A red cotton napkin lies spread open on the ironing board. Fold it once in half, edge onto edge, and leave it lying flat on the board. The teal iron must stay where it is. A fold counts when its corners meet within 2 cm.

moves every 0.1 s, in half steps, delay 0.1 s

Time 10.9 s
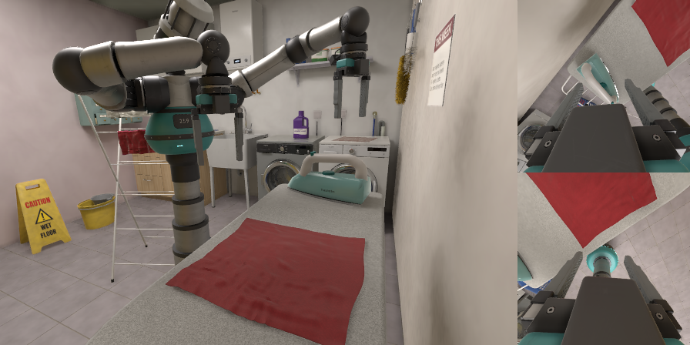C514 R473529394499600500410499456080e406478388 L558507434500600500410500457080e531450496

hold
L501500502
L504500512500496500500
L510500527500490497500
L516502543499482496500
L517508554498476497500e510526555
L516514563498474497500e511540566
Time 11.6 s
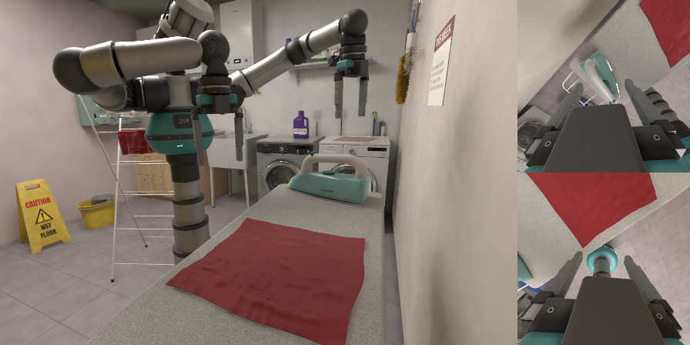C514 R473529394499600500410499456080e406478388 L560507439501600500413501450080e532451501

L513520562496472495500e509550567
L508526556494470495500e508560566
L499532543492470496500e508572559
L493536525489472495500
L488536507486474495500
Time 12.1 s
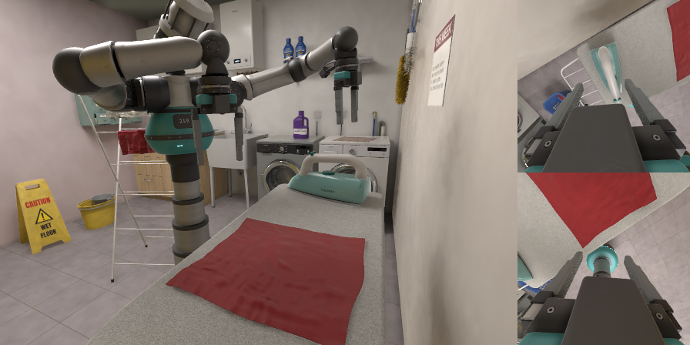C514 R473529395499600500410499456080e406478388 L563513454506600495430501429080e534466519

L482530489484476495500
L476522473482480493500e504578499
L476514463482482493500e503570490
L475506459481486494500e503560480
L477502462484490495500e502552479
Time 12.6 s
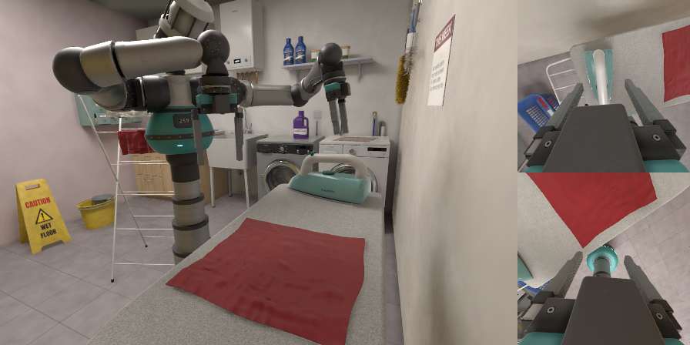C514 R473529394499600500410499456080e406478388 L558520451515597482446492416080e536489522

L482498469488492497500e502536479
L489496478492496499500e501522484
L495498489494498499500
hold
hold
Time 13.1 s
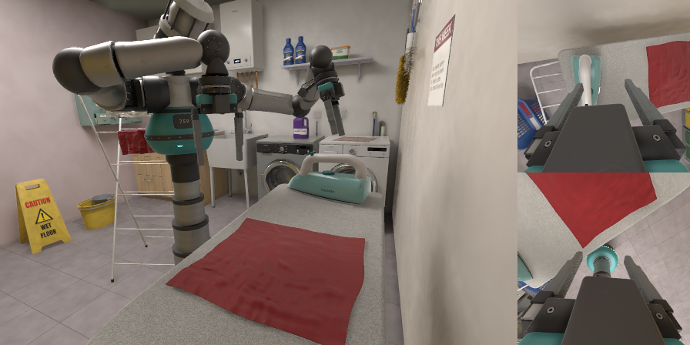C514 R473529394499600500410499456080e406478388 L554520443519594473451485414080e536498517

hold
R502502503500496500490 L497502482500500500490e505472496
R507506510500492500480 L496506464503500500480e511474477
R512512513500486500500 L496514444e512514435
R515518517500482500479 L492522424506500501479e511530410
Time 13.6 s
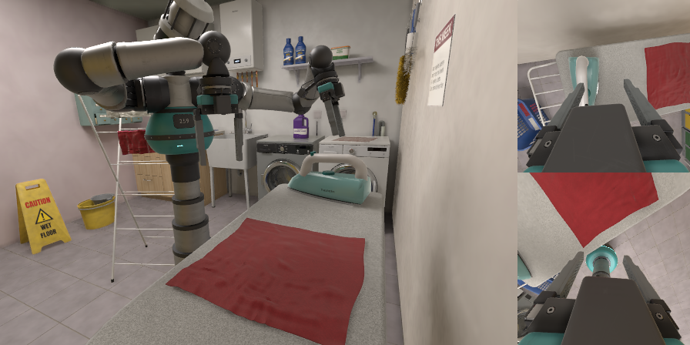C514 R473530396499600500411499454071e407478388 L553521440519595474452485414071e537495515

R518524521500478500500 L487530408506500501500e506522396
R519530526500476500487 L486534399507498500487e501508400
R519536526500476500500 L486544396507498500500e493510399
R520540525500476500489 L489550397504498499489
R520544525502476499500 L487556401506500501500
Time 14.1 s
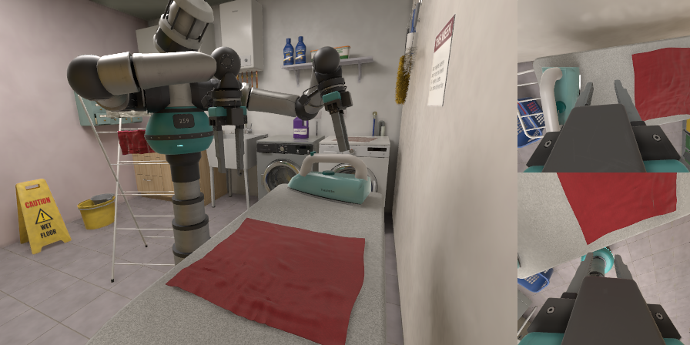C514 R478537401499600500423499437040e412482390 L551529415518596480453490412040e538500488

R519548523500474497489 L487560403507500500489
R516552523500474500500 L489566407507498500500
R516554523500472500500 L491572410506498501500
R514556519500472500500 L496574424506500501500
R513554515499472498500 L498572437506500498500
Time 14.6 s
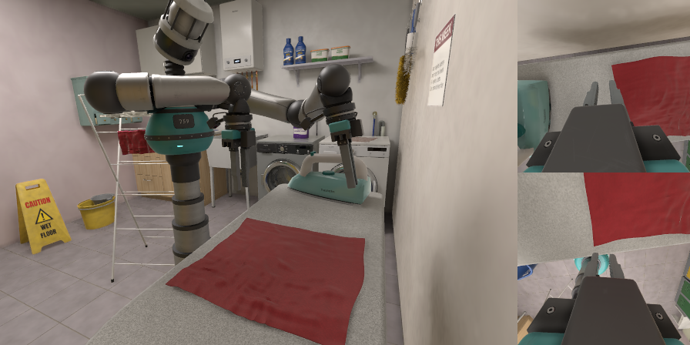C514 R483550408499600500441500420020e417489392 L547546389517598487454496411020e528505462

R510544510499478498500 L500560456504498499500
R505532506500484500500 L503544473503498500500
R502516503500490500500 L505526489
hold
R500500500 L500502500500500500500
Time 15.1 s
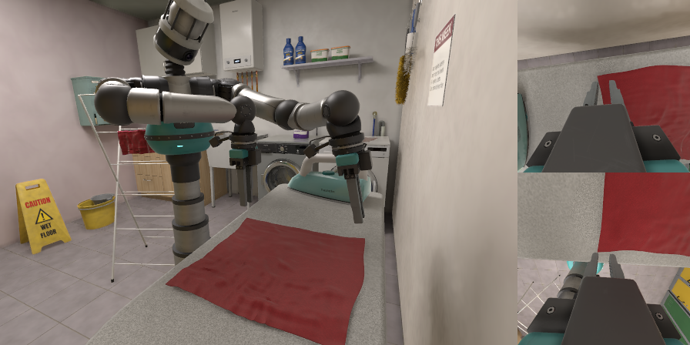C514 R485560411500600500457500410020e420494394 L548560379518598491455500411020e518504448

hold
hold
R497512500 L503512500
R497524500 L503526500
R497536500 L503540500
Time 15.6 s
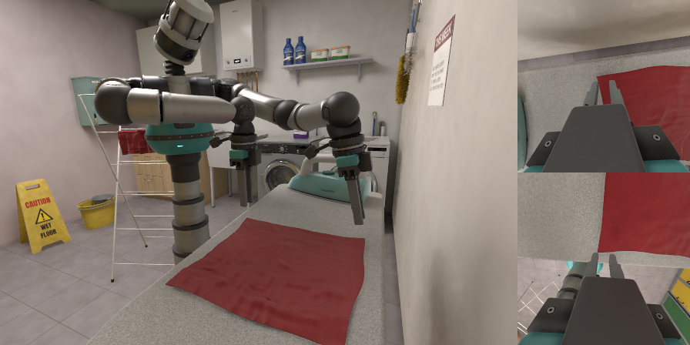C514 R485561410500600500457500410020e419495394 L548561379518598491455500411020e518505448

R497542500 L504546499
R498538501 L506540501
R500528500 L503528500
R500520500 L502520499
R500514500502500499500 L500514497
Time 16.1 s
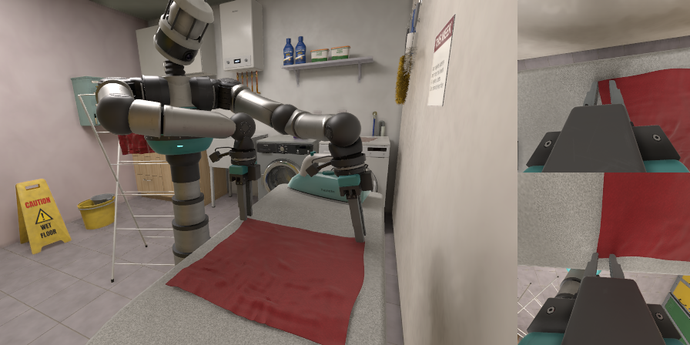C514 R484571410500600500457500410020e419500394 L549571379518598491455500411020e515508447

L500508500
hold
hold
R500504500 L500506500
R500508500 L500510500
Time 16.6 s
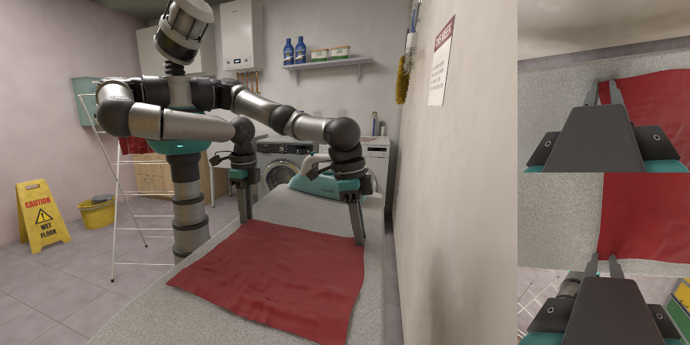C514 R484573411500600501457501410020e419501395 L549572378518598491455500411020e515508447

hold
hold
R500510497501500502494 L499512498500500500494
R499514496500500500490 L498514497500500500490
R498514494 L498514494
R498514497501500502494 L499514498501500502494
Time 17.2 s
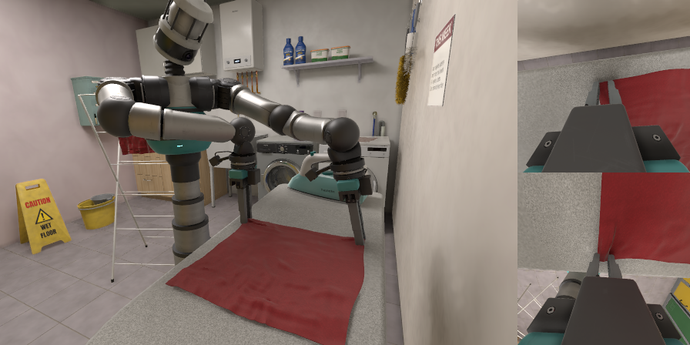C514 R484573410501600500456500410011e419501395 L549572378518598490455500411012e514508446

R496514495 L498514497501500502494
R496514495 L499514496
R495514494 L498514494
R494514492 L497514492
hold
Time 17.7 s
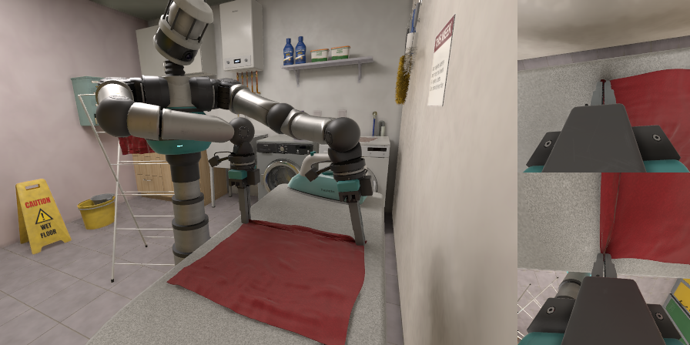C514 R484573409501600500457500410002e419501394 L548572377518598491455500411002e512507444

hold
R494514492
hold
hold
R498506504 L503506508
R507498520 L509500523
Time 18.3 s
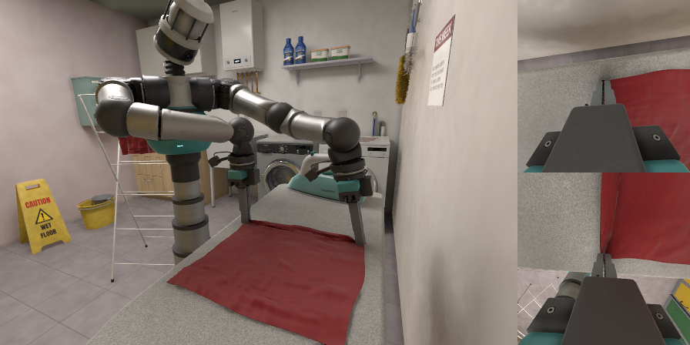C514 R484573409501600501457501410002e418501394 L548572377518598491455500411002e512506443

R518490549 L522492551
R527482572 L530484572e560518582
R532480578 L533480580e559510591
R531482576 L534482577
R522476558 L525476558498500501500
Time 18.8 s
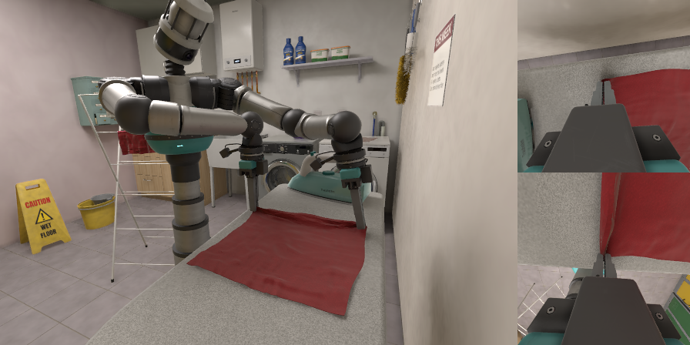C514 R490569424500600500456500410002e426500399 L554569392518598491455500411002e525511461

R512466531 L514466532
R498452501500500500500 L500450503497500500500
R487440479498500501500 L489436478494500499500
R477428458497500502500 L479426458490502497500
R468426442495500504500 L472424441485502496500
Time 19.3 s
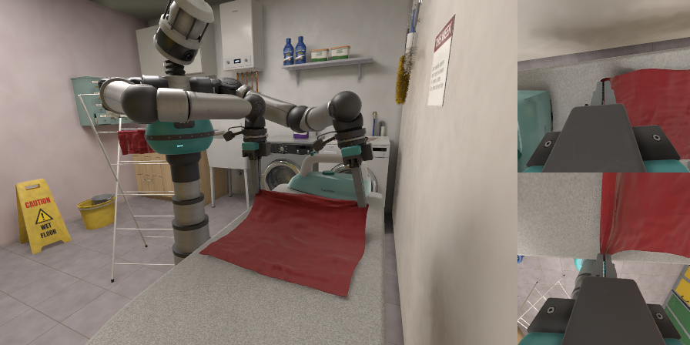C514 R491557427500600499456499410002e430494400 L555556395518598487454496411002e530509468

R460444425491500504500 L463440425476502495500
R456468416489500505500 L456464413472502496500
R452498411489500505500 L454496407471502494500
R453522408490500507500 L455520404471502494500
R454542413490500507500 L456542409471502494500e471528474
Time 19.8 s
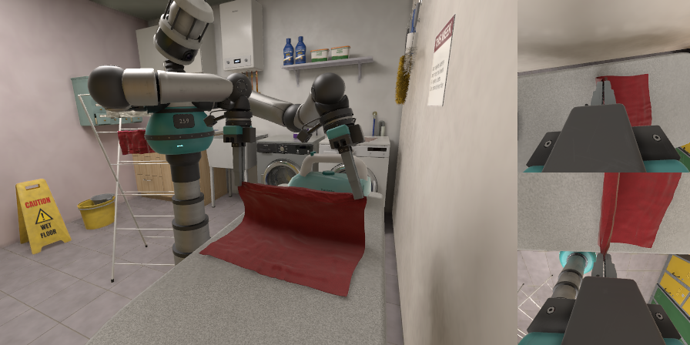C514 R480548406496599490457490411002e418486392 L544547373522591465452479415002e526507460

R458554419491500504500 L460552415474502494500
R464556430492500503500 L465554429480502497500
R469552441495500504500 L471548440485502496500
R477540458497500502500 L481536457490500497500
R486528473497500502500 L487524472494500499500
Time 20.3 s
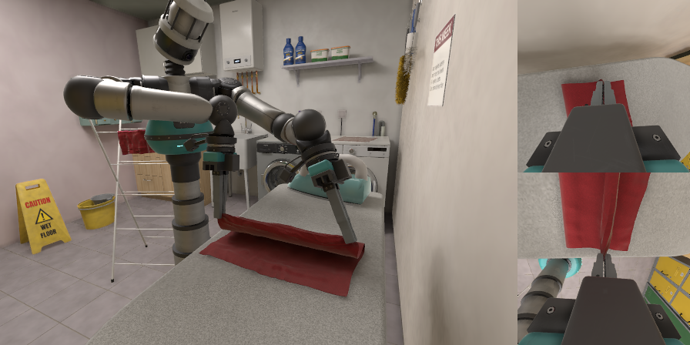C514 R470561386492598484457482411002e408490389 L534560353524582449450465421002e516514452

R493514488 L495510486
hold
L503500500499500498500
hold
hold
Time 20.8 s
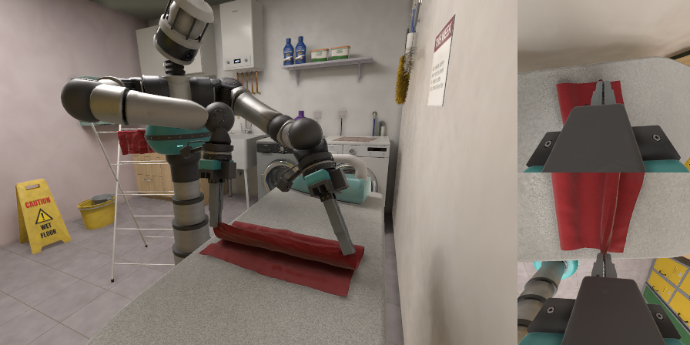C514 R469563383492598483457481412002e407492388 L533562350524581447450464422002e513515449

R495508494 L499506491
R491516484 L494512482
R486522473 L488516469499500498500
R484524467 L484520465
R484522467 L483520463497500500500
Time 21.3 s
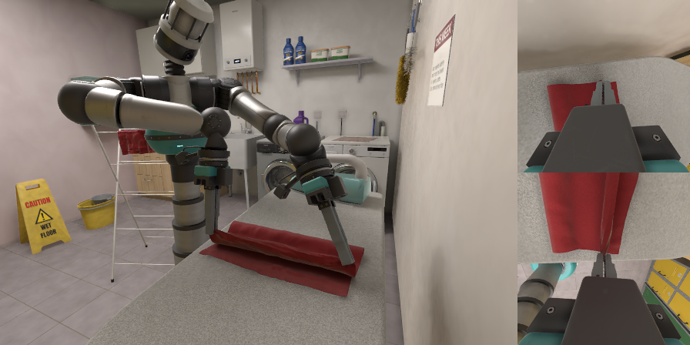C514 R466566379492598483457481412002e405493388 L531565346524581447449464422002e509515446

R485520469 L485514466
R487514475498500501500 L488510474499498498500
R491510484 L491506481
R495506494 L499504491499500498500
hold
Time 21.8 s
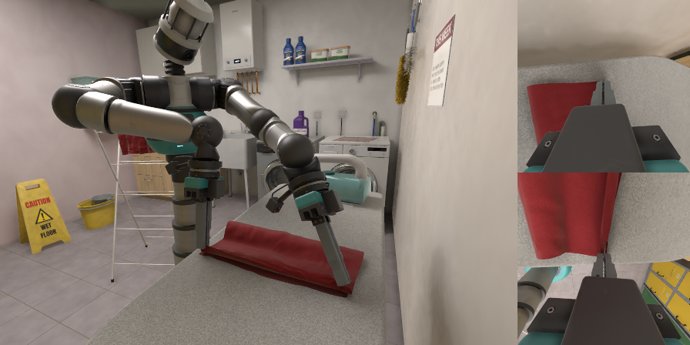C514 R463570372492598482458480412002e402495387 L527568339525580446450463422002e499511437

hold
L500500500
R500502500500500500508 L500500500500500500508
R496500495 L498498494
R495498489500500500512 L493494488500500500513
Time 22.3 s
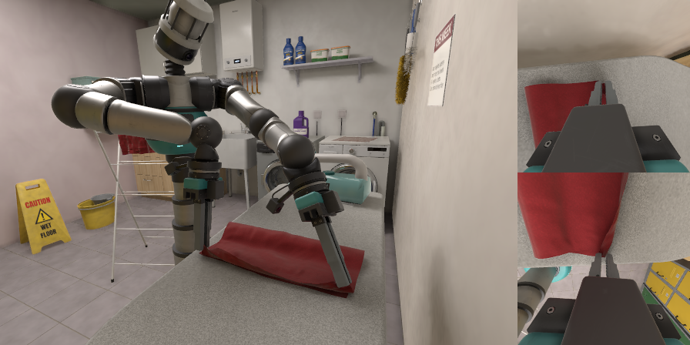C514 R463570372492598482458480412010e402495387 L528568338525580446450463422009e499510436

R494496485 L488492484
R495492486 L492492489
R499484491 L494484492
R499474496 L498474497
R502460496 L500458500
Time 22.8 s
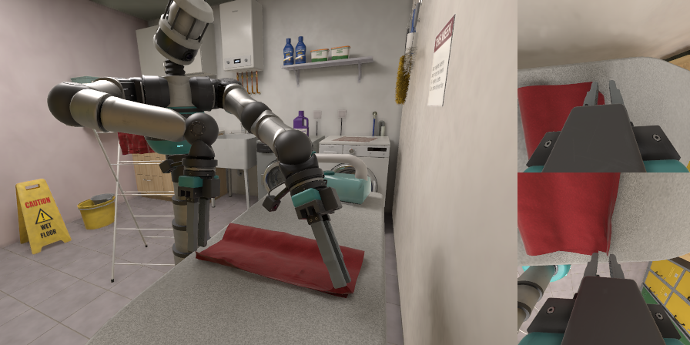C514 R461567369492598482458480412020e401494387 L525565335525580446449463422020e493505432

R503448498 L502448503
R507442500 L502440503
R507446500 L504442505
R507460500 L505456506
R506474501 L504472505
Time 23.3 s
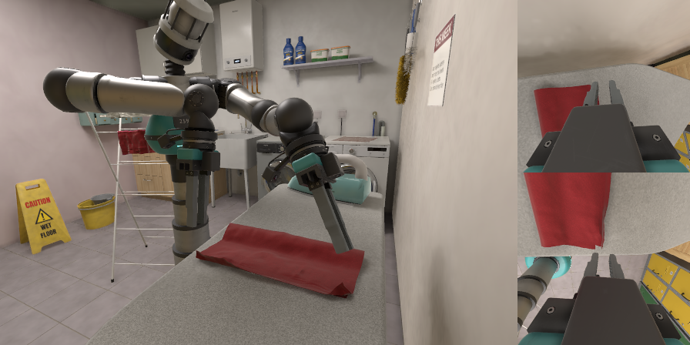C514 R463554368492598482458480412020e401487386 L526551336525580445449463422020e500504435

R503486500 L501486502
hold
hold
R503506498502500499500 L499512508500500497496
R504512495503500498500 L497526520501504494489
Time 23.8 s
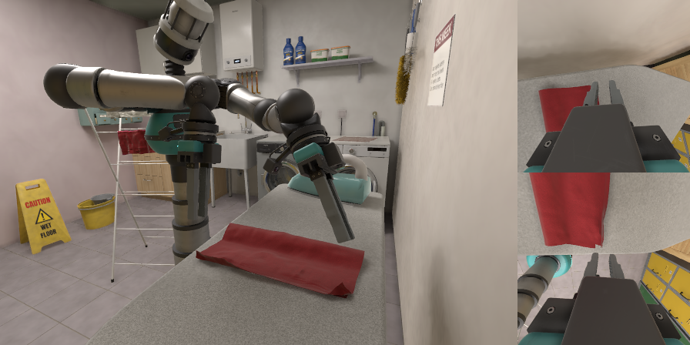C514 R463551368492598482457480412020e401485387 L526548337525580446449463422018e502504436

R504518492504500499500 L497542527503512490500e528536532
R506520491504500499500 L498546528505520484500e529532533
R506520491505500496500 L498542524506524478500
R504518492505500496500 L497534517508526477492
R502518493503500498500 L500528510508526477500
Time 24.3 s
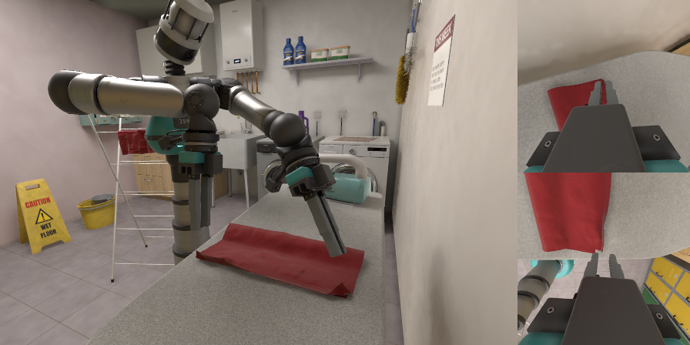C514 R465556366494599487457485411020e402488387 L526559343528578445433474430003e508512443

R504518495503500498500 L502524506508526477500
R504518495506500498500 L501524502506524478500
R504520495506500498500 L500524497506524478500
R505530494506500495500 L503530488505522479500
R507538492508500494500 L504534478504516485500
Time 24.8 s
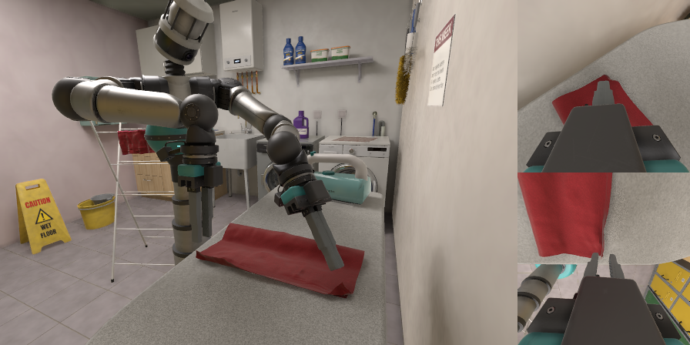C514 R466561365496600491457490410020e403491387 L526566344531576443415495447000e509515445

R505538494509500496500 L504528472504508492500
R503532498509500496500 L503518470500502497500
R502528499508500497500 L504512475
R502522499505500496500 L503508480
R503514500
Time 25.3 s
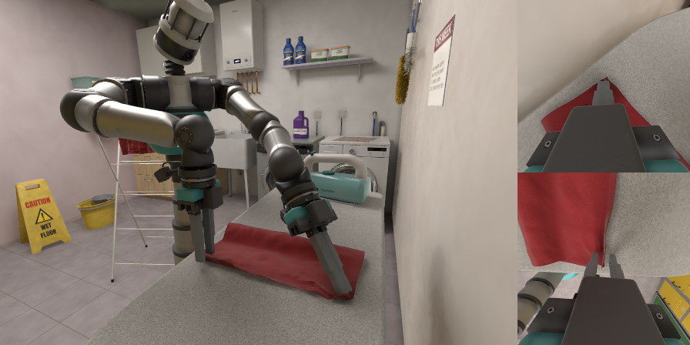C514 R467571364499600499457499410020e405497388 L527571337532575442412500452000e499513438

R500504500 L502506499
hold
R499500498500500500490
hold
hold
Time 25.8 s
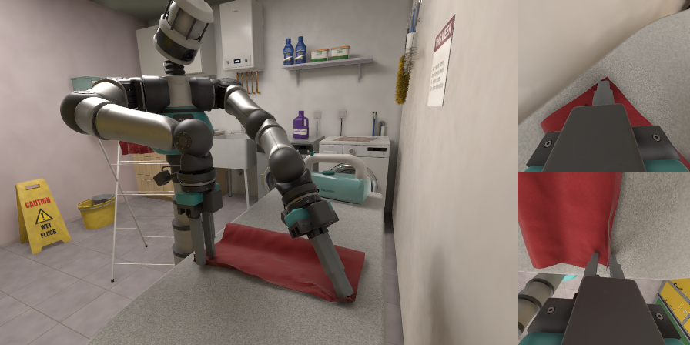C514 R467572364500600500457500410016e405498389 L527571336532575442412500452000e496511435

hold
R500500500501500502490
hold
hold
hold
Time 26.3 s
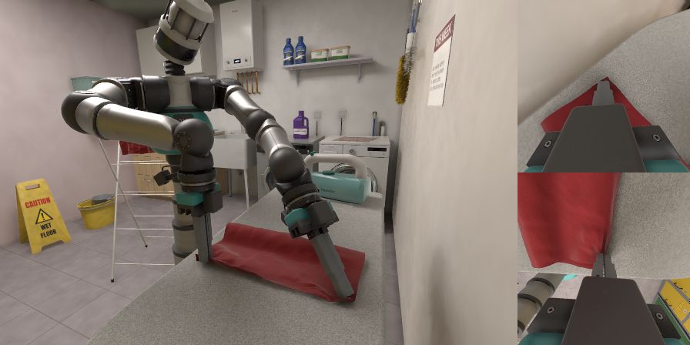C514 R467571364500600500457500410001e405498389 L527571336532575442412500452000e496511435

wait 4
R503498508
R505494514
R505498516
R503504515500500500510
R503504508500500500508
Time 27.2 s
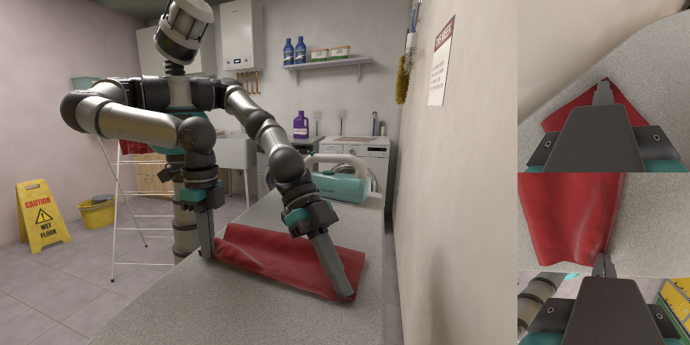C514 R467571367500600500457500410001e405497389 L527571336532575442412500452000e496511435

R501500502
hold
R502500499500500500511
R502500499
hold
hold
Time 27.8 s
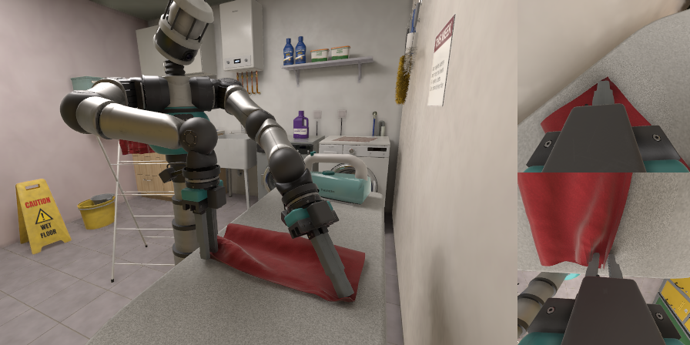C514 R468571368500600500457500410020e405498389 L527571336532575442412500452000e496511435

R500498500 L500504503
R500488500 L499496506
R502474499 L500482510501500502510
R502458499 L497462517500500500509
R503448498 L496448525500500500518
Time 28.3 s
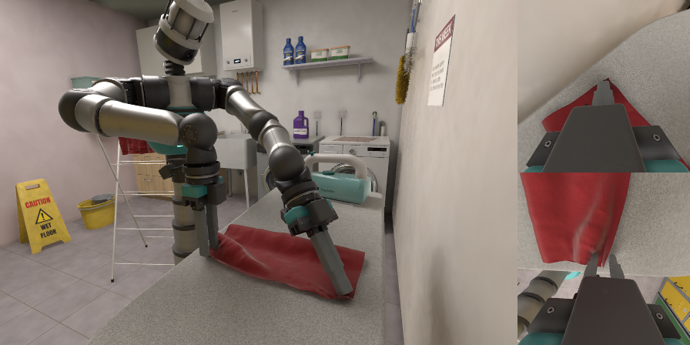C514 R468568367500600500457500410020e404496388 L527570337532575442412500452002e499512437

R505446496 L495446531
R506450498 L497448530
R506462498 L496460522e533488521
R503476498 L498474514
R502490499 L498488507
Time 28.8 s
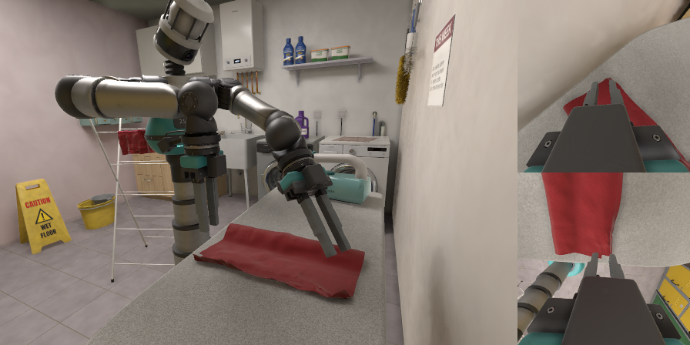C514 R469555367500600500457500410020e405490388 L526556344532575442412500452020e512512446

hold
L500500500
hold
R501502502
R506508508 L500506503503500500500
R512518516 L500514507504500502500
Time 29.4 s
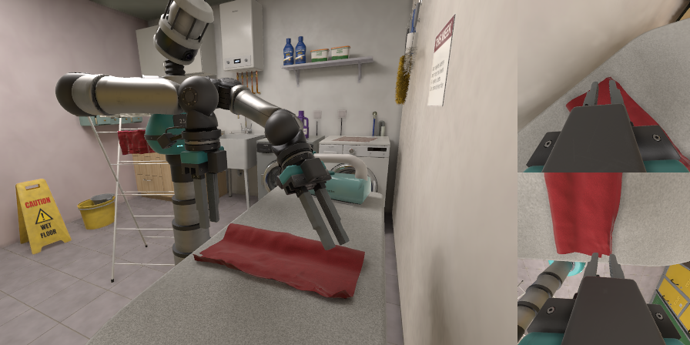C514 R470554367500600500457500410020e405489388 L526555345532575442412500452020e513511447

R517532527 L498526511505500504500
R522544534 L499538516509500506500
R523552535 L497546517512500506500
R520554530 L498548514512500506500
R514548519500500497500 L498544511512500506500
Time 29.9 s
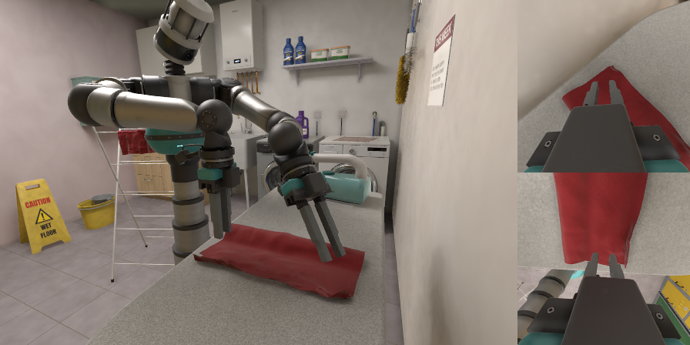C514 R475565375500600500457500410020e409494389 L525564349528581448412500452020e512513447

R508538511 L499536506509500506500
R502526506 L500526503507500502500
R501518502 L500520503504500502500
R500510500
L498504501501500502500
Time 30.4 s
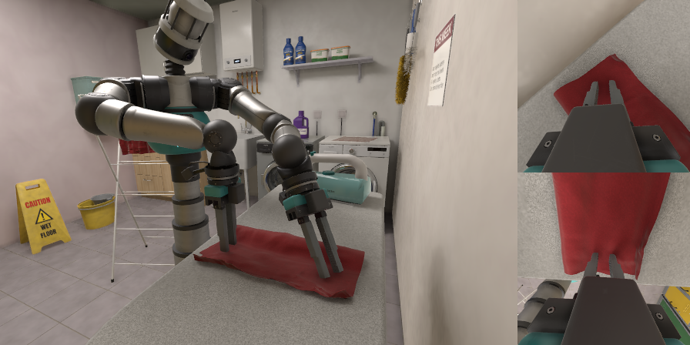C514 R476573377501600500457500410020e411499391 L525572350525585454412500452020e509514445

hold
hold
R502504503 L501504502
R503504508 L502504503
R508504514 L503504508
R510504520 L505504511
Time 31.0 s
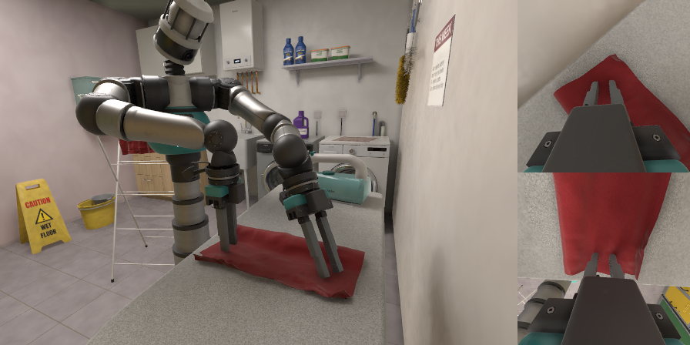C514 R477573378501600500456500410020e411499391 L525572350525585454412500452020e509514445

R509504523 L507504512
R507504520 L507504512
R505504514 L506504508502500499500
R504504509
hold
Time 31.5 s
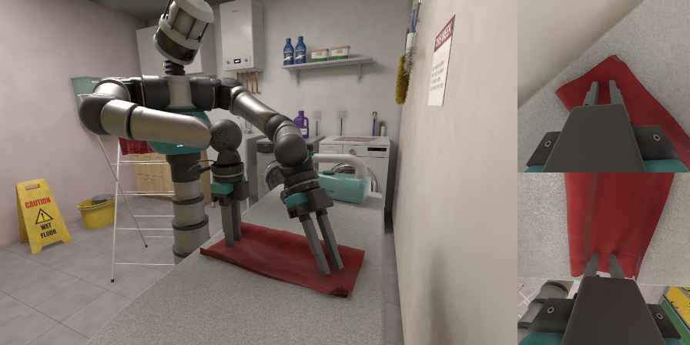C514 R479573382501600500457500410020e412499391 L526572352525585454412500452020e511515447

hold
hold
R503504508509498496500
R505502511515498494511
R505502514512500496500
R506504515504500499522
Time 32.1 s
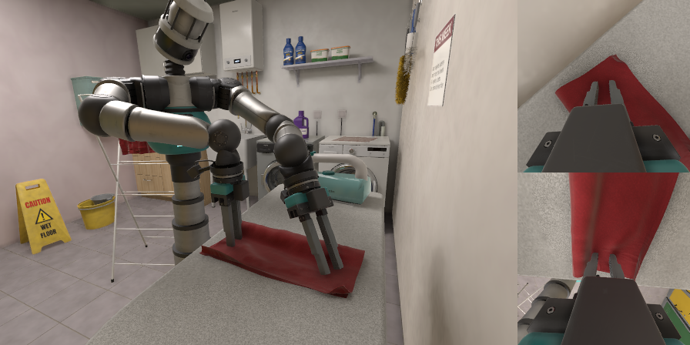C514 R479573383503600505457506410020e412500391 L526572352525585454412500452020e511515447

R505504514
R504504509498500501517 L502504503
R505506511498500501500
R504506512497500502511
R504506512497500502500
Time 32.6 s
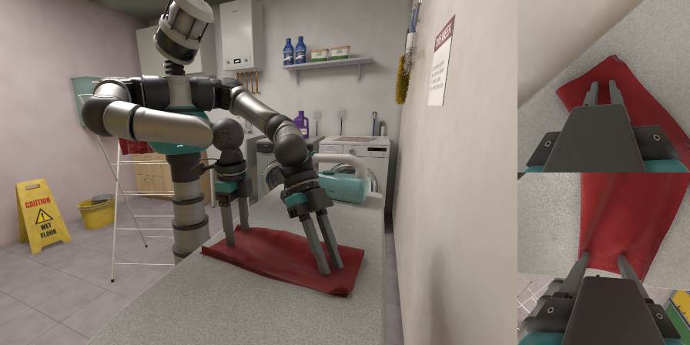C514 R481572386503600505457506410055e413500392 L526572352525585454412500452020e511515447

R503506508497500502500
R503506508497500502500
R501508504495500504500
hold
R500502503 L503502500
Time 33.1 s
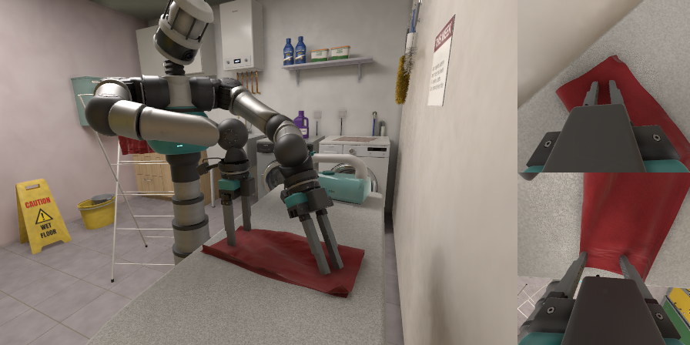C514 R482573388501600501457501410062e415499392 L526572352525585454412500452020e511515447

R500490503500500500500 L503490500
R500474500 L502474503
R499452496 L500450507
R496436495 L498436511
R495432494 L498432514
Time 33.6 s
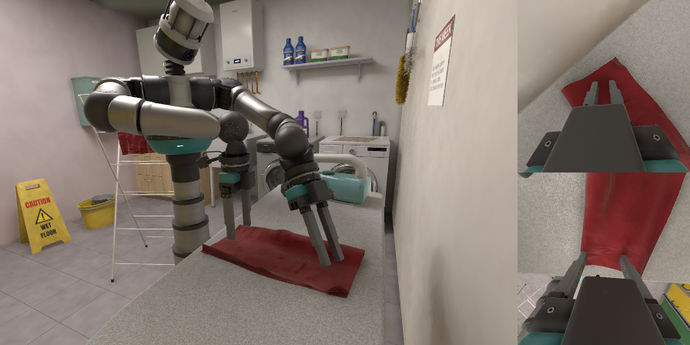C514 R482567388500600500457500410062e414496392 L526566353525585454412500452020e513513448

R494436492 L497438517e527472513
R497450492 L497452517e521480512
R498468494 L498468514e513488508
R498486497 L499486506
R499496498 L501496502
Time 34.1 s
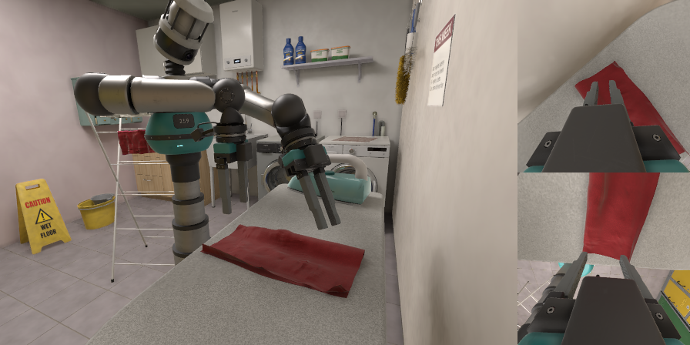C514 R481553386500600500457500410062e412489390 L526551357525585454412500452020e519508451

hold
hold
L500516493500500500494
L499534481497500500480
L499554468489500495500
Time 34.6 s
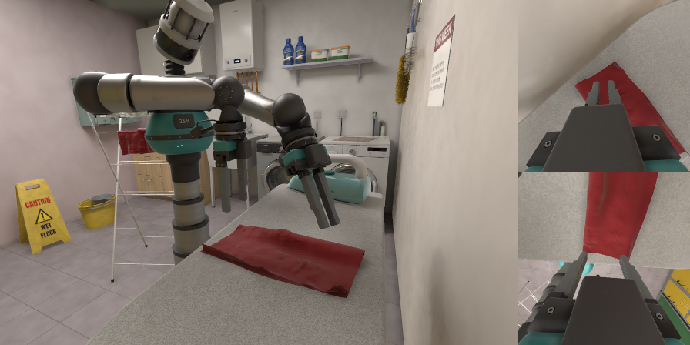C514 R480552386500600500457500410062e412488390 L526553356525585454412500452010e519508451

L501564460484500492500
L503564450483500490500
L506556444484500492500
L506540451491500494500
L506524461
